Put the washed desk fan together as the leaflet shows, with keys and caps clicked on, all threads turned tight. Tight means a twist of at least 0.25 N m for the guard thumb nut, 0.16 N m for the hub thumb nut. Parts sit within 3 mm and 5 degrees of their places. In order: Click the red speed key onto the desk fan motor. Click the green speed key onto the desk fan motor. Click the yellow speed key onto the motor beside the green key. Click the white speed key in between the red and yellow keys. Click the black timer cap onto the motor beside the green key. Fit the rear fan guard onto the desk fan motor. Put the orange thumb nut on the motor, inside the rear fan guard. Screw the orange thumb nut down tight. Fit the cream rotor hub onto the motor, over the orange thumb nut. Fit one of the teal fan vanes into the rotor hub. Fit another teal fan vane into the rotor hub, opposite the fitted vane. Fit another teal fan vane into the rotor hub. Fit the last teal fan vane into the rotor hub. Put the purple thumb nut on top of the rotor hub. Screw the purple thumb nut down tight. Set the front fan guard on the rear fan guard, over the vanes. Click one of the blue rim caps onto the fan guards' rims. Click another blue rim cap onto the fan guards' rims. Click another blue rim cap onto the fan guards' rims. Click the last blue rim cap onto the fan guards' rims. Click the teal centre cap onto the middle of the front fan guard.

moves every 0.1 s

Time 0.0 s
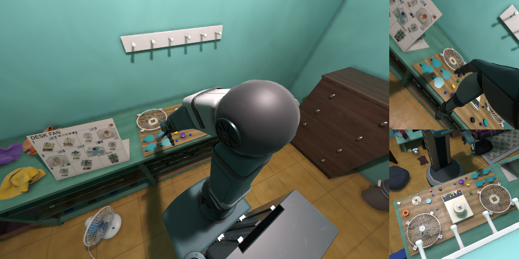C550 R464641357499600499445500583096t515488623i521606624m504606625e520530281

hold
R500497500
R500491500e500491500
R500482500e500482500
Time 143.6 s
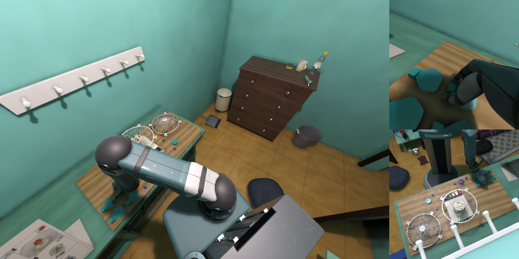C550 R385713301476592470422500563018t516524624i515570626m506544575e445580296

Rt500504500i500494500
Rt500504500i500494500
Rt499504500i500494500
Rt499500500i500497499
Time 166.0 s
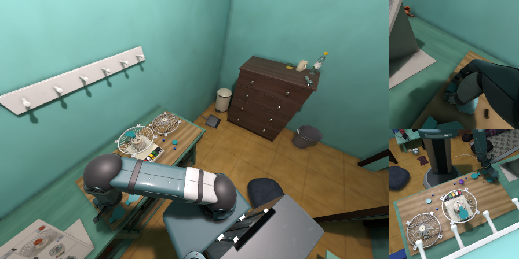C550 R370713280483593468412500548018t515524624i515570626m507544574e442584284

Rt500504500i500495500
Rt500504500i500495500
Rt500504500i500494500
Rt500504500i500499500
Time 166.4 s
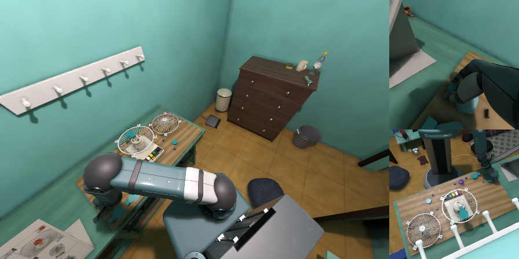C550 R370713280483593468412500548012t515528625i515566626m507544574e442584284

Rt500502499i500496499
R501499500t500503499i500495498m500500498
R500496500t500504499i501493498m500500497
R500492500
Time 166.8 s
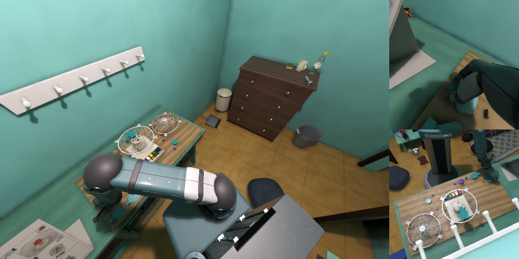C550 R370712280483593468412500548012t515528624i515565625m507544572e442584284

R501489500i501494499m500500497
R501490500
R501494500
hold
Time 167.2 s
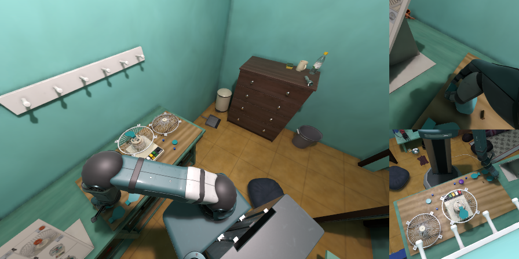C550 R371708280483593468412500548012t515527625i515565626m507544570e443581284

Rm500500498
hold
R499499502
R496495511500502500500
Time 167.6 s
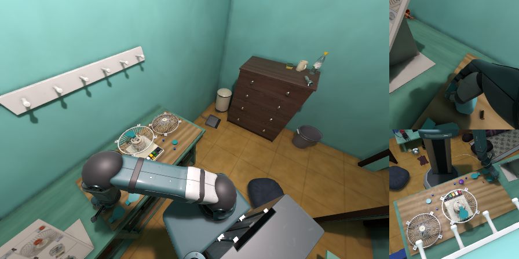C550 R370708280483593468412500548012t515527625i515565626m507544568e443580284

R493492524500504500500
R488492539500507500500
R485496550500509500500
R483500557500510500500
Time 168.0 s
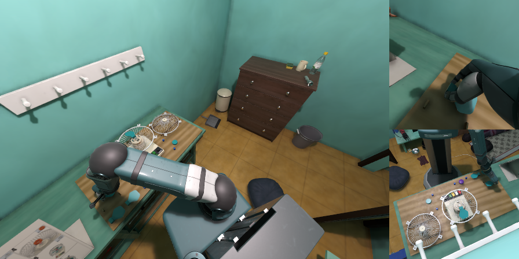C550 R365706294480593470417500556012t515527625i515565626m507544568e444581291

R483502558500509500500
R484504557500509500500
R485506554500508501500
R489508542501506501500
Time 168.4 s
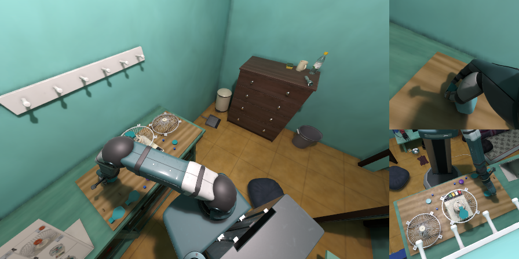C550 R357708319476593473426500567012t515527625i515565626m507544568e443588301

R493510528501504500500
R497511515
R500512506500502501500
R502508502497506504500
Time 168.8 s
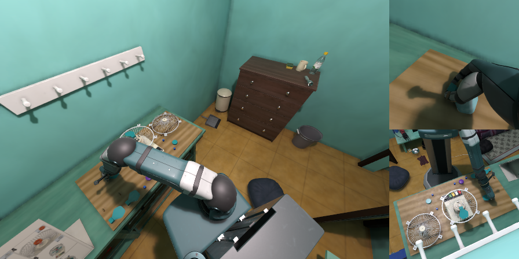C550 R356713324474593473428500570012t515527625i515565626m507544568e442594305

R503503501493511508500
R503501501490514513500
R504503501488516516500
R504503501488516518500
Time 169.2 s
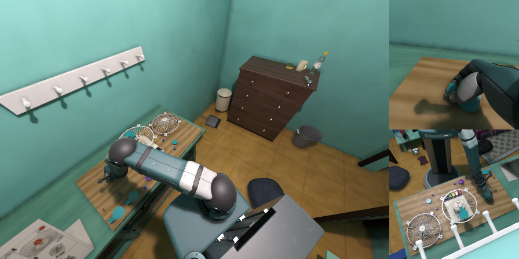C550 R356713324451581467444500583012t515528625i515565626m507544568e442596306

R504503500488514519500
R504503500490511518500
R503502500492508515500t501504499i500497499
R502502500496504509500t500501500i500499500
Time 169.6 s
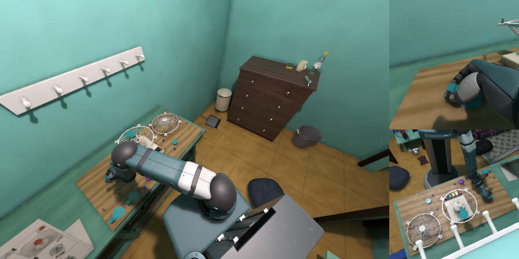C550 R357713324430563466457500590012t515528624i515565626m507544568e441601306

Rt500499500i500501500
Rt499496500i500503500
Rt499494500i500505500
Rt500492500i500508500m500500502
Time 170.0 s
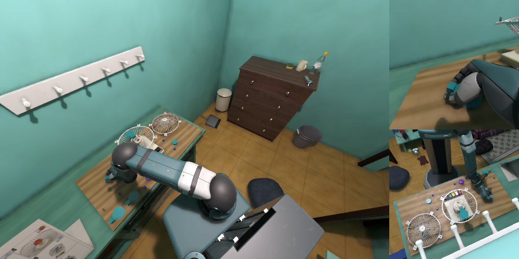C550 R357713324429562466457500590018t515523625i515569626m507544568e441602306

Rt500495500i500505500
Rt500498500m500500505
hold
Rm500500504
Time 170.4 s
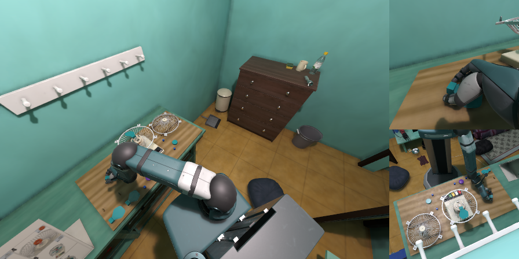C550 R357713324429562466457500590024t515520625i515573626m507544573e441602306

R500498500
R500492500
R500485500501499499500t500495500i500505500
R501484501508495495500t500483500i500517500
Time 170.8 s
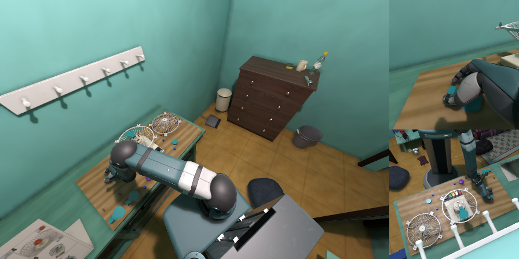C550 R357709324430563467456498590027t515518625i515576626m507544574e441599306

R501486501516490491500t500472500i500527500
R502488501523485487500i500521500
R502488501527481485500t500485498i500513498
R503490502529478484500
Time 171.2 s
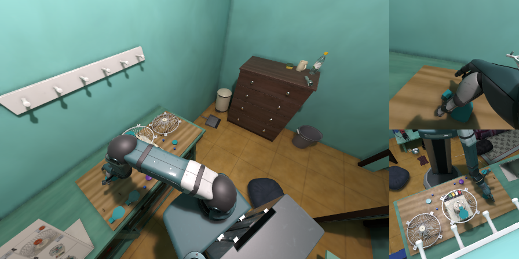C550 R358706325447581476438482576064t515493624i515600626m507544574e443591306

R504492501529477484500
R504494501528477484500t500499500
R505495501528476484500
R506496501527475484500
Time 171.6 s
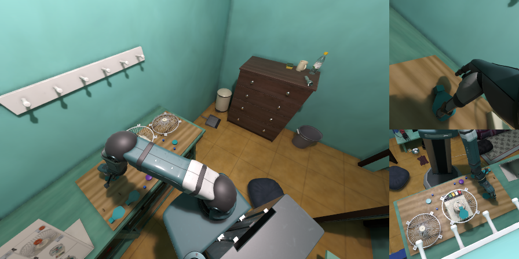C550 R361703327475597504410475536068t515490624i515602625m507544574e445585305

R506497501527474485500
R507500502526474485500
R507503502524475486500
R505505501519480489500
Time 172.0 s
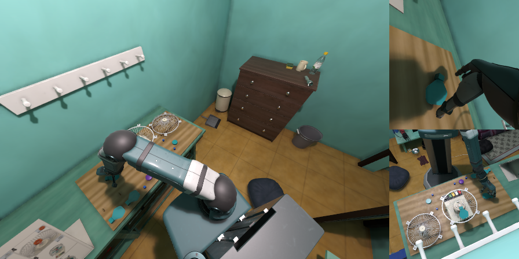C550 R365704329487594532401489494067t515491624i515602625m507544574e446582304

R503506500514485492500
R502505500507492496500
R500502500503497499500
R500500500
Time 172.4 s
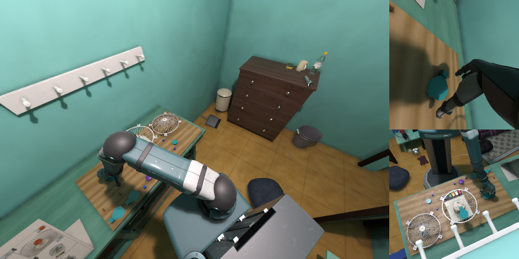C550 R365705330488591540402495482067t515491624i515602625m507544574e445583303

hold
hold
hold
hold
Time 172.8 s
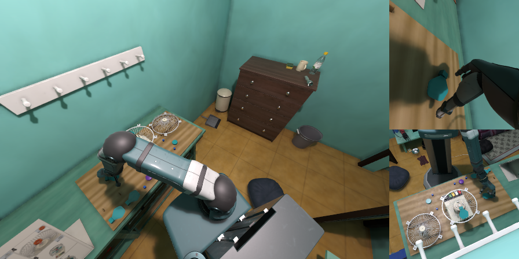C550 R365705330488591540402495483067t515491624i515602625m507544574e445583303

hold
hold
R501504496507494503500
R501507492515487506500
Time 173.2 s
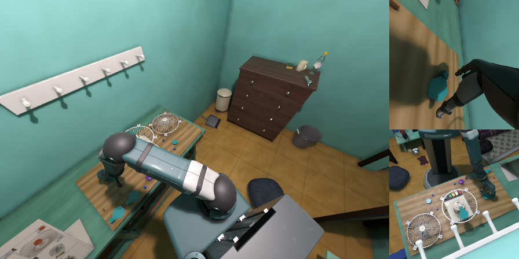C550 R365705329485589542402494479067t515491624i515602625m507544574e445584303

R502510490522482509500
R501511490526481511500
R502511491524485510500
R500510494517490507500
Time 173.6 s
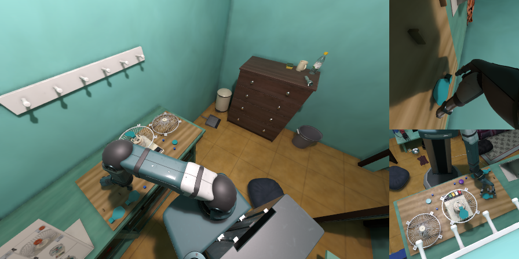C550 R365709326460566564413492452067t515491624i515602625m507544574e442591301

R498512499509495504500
R497513503t500506501i500493501
R498509504i500492501
R499503502500500500500t500505500
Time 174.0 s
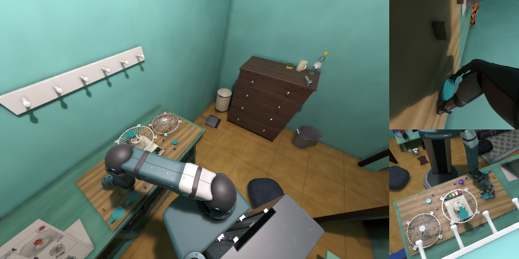C550 R364713326457561566414493450060t515495625i515597625m507544574e440597301

Rt500503500i500495500
Rt500503500i500496500
Rt500504500i500496500
Rt500503500i500499500m500500499
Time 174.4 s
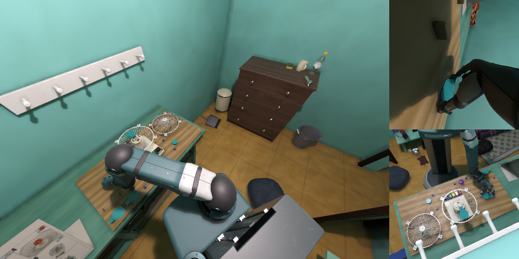C550 R364713326457561566414493450056t515498624i515592625m507544574e440597301

Ri500499500m500500498
Rt500504501i500496501m500500497
Rm500500497
Rm500500497
hold
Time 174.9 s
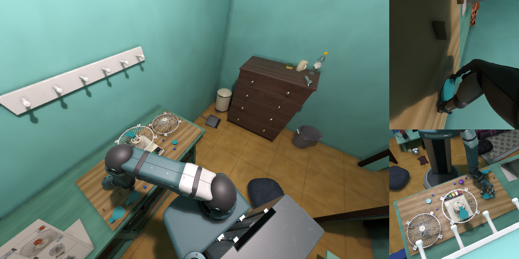C550 R363713326457561566414493450055t515498625i515592626m507544570e440597301

hold
R500499498493503494500
R500498497486506489500
R499498495481510488500
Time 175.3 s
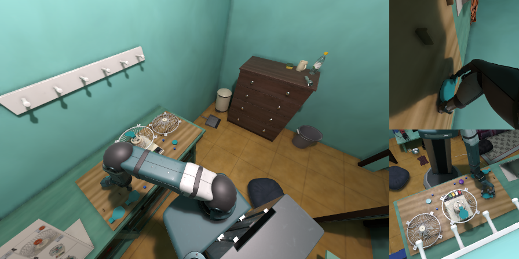C550 R364713326464570561411495454055t515498625i515592626m507544570e441594301

R499498495478514489500
R499497494476517491500
R498497493476520493500
R498498493476521495500
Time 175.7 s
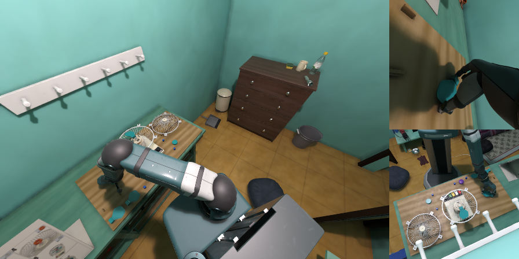C550 R364713322489593536402496481055t515498625i515592626m507544570e442589300

R497498493478522497500
R497499494482519499500
R498500494486516500500t501503500i501497500
R499500496492509500500t500501500i500499500
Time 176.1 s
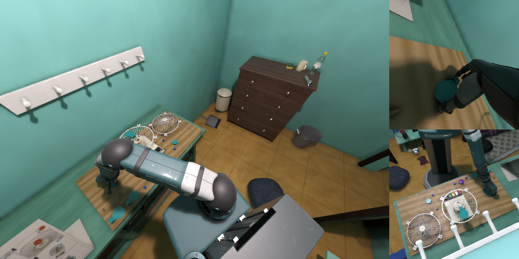C550 R363713319498599514400497508055t515498625i515592626m507544570e442589300

R500500499497504500500t500499500i500501500
R500500500t500497500i500503500
R500500500500500500500t500495500i500505500
Rt500494499i500508499m500500502
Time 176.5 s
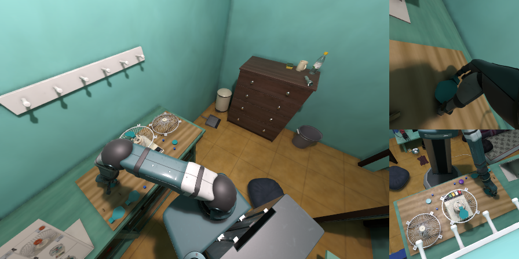C550 R363713319498599513400497509062t515493624i515597626m507544570e442589300

Rt500497499m500500503
Rm500500504
Rt500499500i500502500
hold
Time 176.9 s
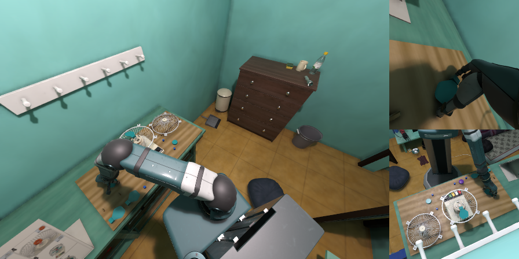C550 R363713319498599513400497509067t515491624i515603625m507544573e442589300

hold
hold
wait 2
R501499502498503502500
R502498503496507504500
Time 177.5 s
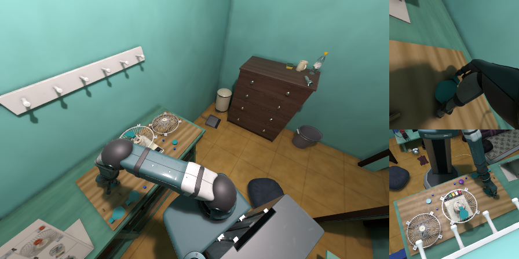C550 R364713319497599512401496511068t515491624i515603625m507544574e442589300

R502498504495508505500
R501498503496507504500
R500499502497504503500
hold
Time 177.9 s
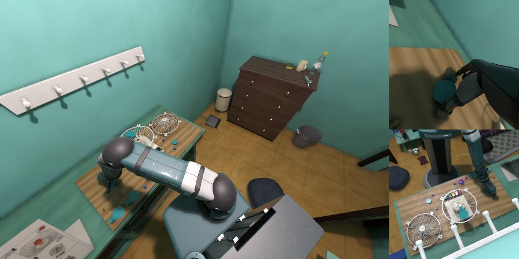C550 R364712320493599507403491520068t515491624i515603625m507544574e443588301

R500500500500500500500
Rt500506501i500494501
hold
Ri500494500
Rt500503500i500496500
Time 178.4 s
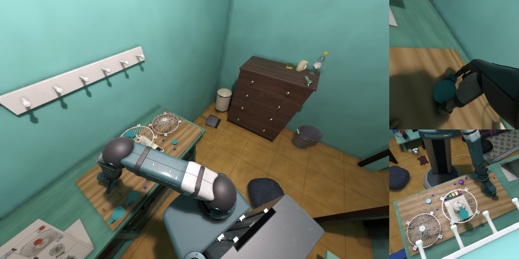C550 R364712320493599507403491520059t515496625i515596626m507544574e443588301

Rt500503500i500496500
Ri500495500
Rt500503500
Rt500501500i500499500
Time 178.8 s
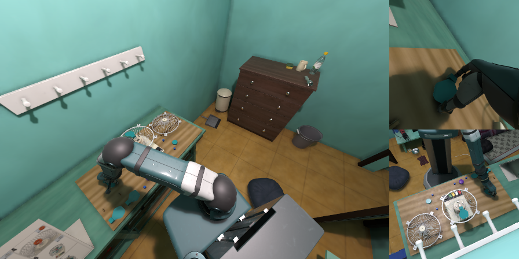C550 R364712320493599507403491520055t515498625i515592625m507544574e443588301

Rt500505501i500496501m500500499
Rt501510501i501492501m500500497
Ri501490501
Rt500510501m500500497
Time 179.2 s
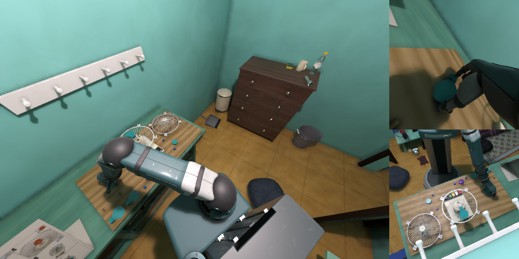C550 R364712320493599507403491520053t515500625i515592626m507544571e443588301

Ri500490501m500500497
Rm500500497
Rm500500497
R501499500m500500497
R501492500
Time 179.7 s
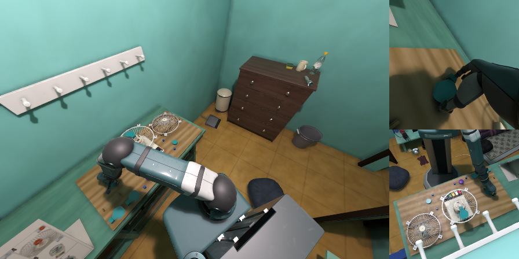C550 R364712320493599507402491520053t515499625i515592626m507544567e443588301

R501483501m500500497
R502472503
R504464505500501499500
R509455512500502499500m500501498
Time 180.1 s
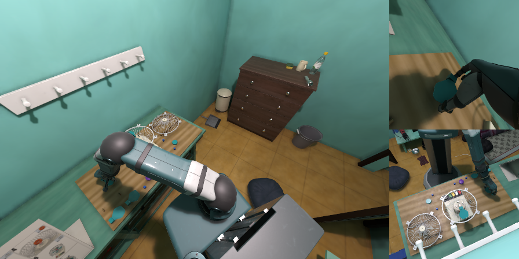C550 R365702321493599507403491521053t515499625i515592626m507544564e446580301

R516450520500503499500
R524453529500505498500
R529459535500506498500
R533467540500507498500
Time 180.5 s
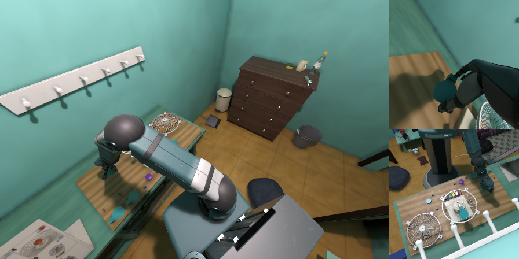C550 R373683331495600508404493528054t515499625i515592626m507545563e457564304

R535474543500508498500
R537480546500509497500
R538484548500510497500
R539489548500510498500
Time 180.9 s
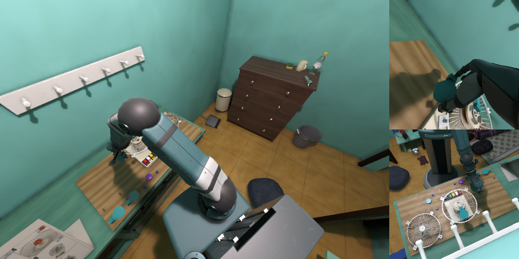C550 R388674350499600508408496540054t515499625i515592626m507545563e467556309

R540493549500510498500
R540498549500510498500
R537501546500510498500
R530505537500508499500
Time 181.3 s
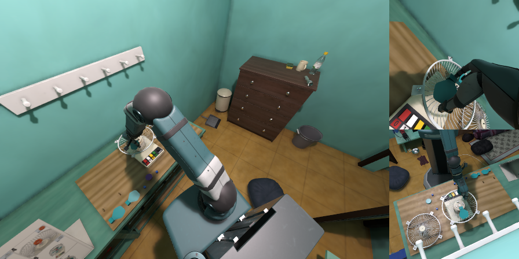C550 R404672369503600508415498553054t515499625i515592626m507545563e474554316

R522507527500506499500
R512506515
hold
R502500501501500500500
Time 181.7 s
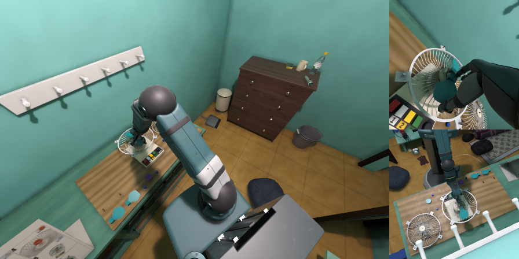C550 R409674376504600508418499557054t515499625i515592626m507545563e476555320

R501500501
hold
hold
R500503500499502501500
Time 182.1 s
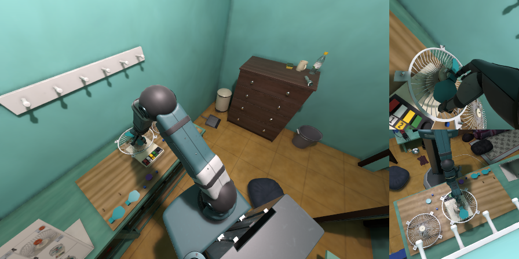C550 R409674376504600508418498557054t515499625i515592626m507545563e476555320

R500506501498503501500
R500508501499503501500
R500507501
hold
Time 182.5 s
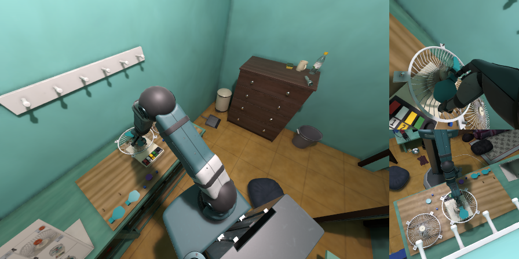C550 R409677376503600507420498560054t515499625i515592626m507545563e475557321

R500501500500500500500
hold
hold
R500503500
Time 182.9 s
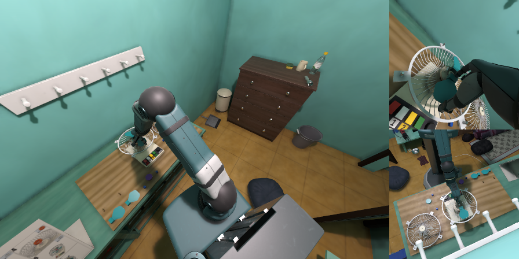C550 R409678376503600507420498560054t515499625i515592626m507545563e475557322

R500506500t500507501i500493501
R501506499t500502500i500498500
R502502499t500499500i500501500
Rt500497500i500503500
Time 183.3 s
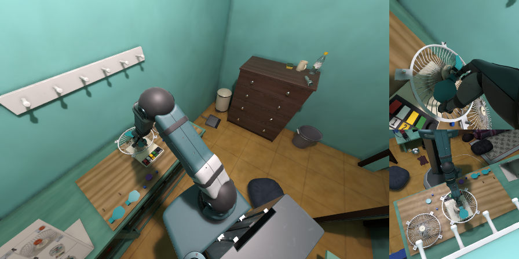C550 R410679376503600507420498560055t515499625i515593626m507545563e474558322

hold
R500495500t500499500
R500491500i500502500m500499503
R500489500t500499500i500503500m500499507
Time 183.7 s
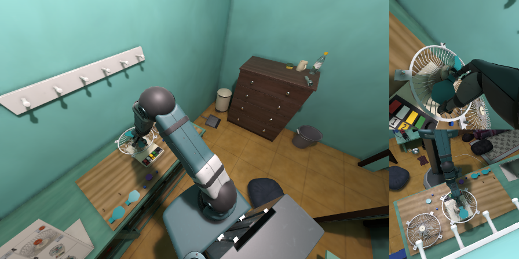C550 R410677376503600507420498560058t515497625i515595626m507545563e475557321

R500490500m500498507
R500494500m500499507
Ri500501500m500500505
hold
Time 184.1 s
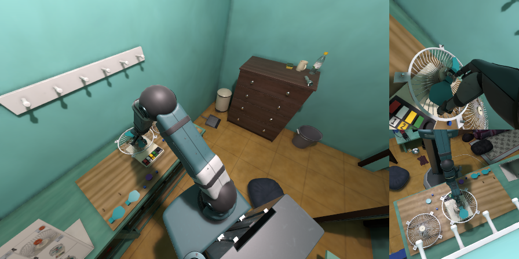C550 R410675376503600507420498560061t515495625i515598626m507543572e476555320

Rm499501502
R500499498t500504500i500497500
R500492489499500501500t500510500i500491500
R499486476498500502500i500491499m500500501
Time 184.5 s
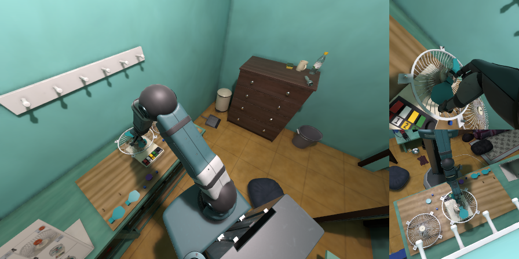C550 R410673373502600506420498560052t515502625i515593626m506544574e476554319

R499488458497500504500t500509499i500492499
R498495443495500506500t500508499i500491499
R498502435494501507500t500509499i500488500
R497507434492502508500t500511500i500487500
